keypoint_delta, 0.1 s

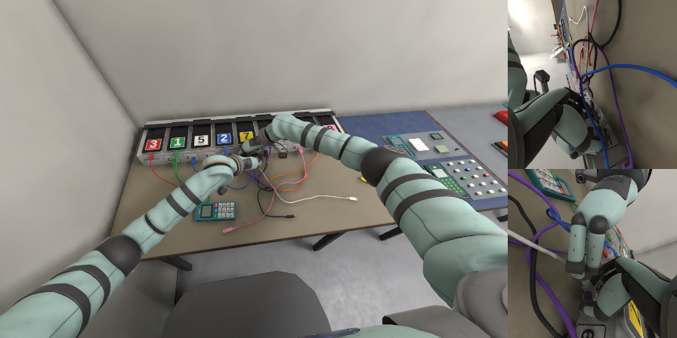R -10 549 450, -10 97 21, -99 -8 -12, 6, tips 15 25 90, 16 49 92, 6 38 53. L -9 527 412, -11 66 75, -99 0 -14, 16, tips 14 -19 91, 14 -60 92, 5 -37 62. Base. Head -9 46. Camera 1331, 2 81 58, 100 -2 0

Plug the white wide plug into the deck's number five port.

R500501502495499499507500500t500511496i501487492m500500500 L505512512516500503484500498t501489500i501509500m500500500 B500500500
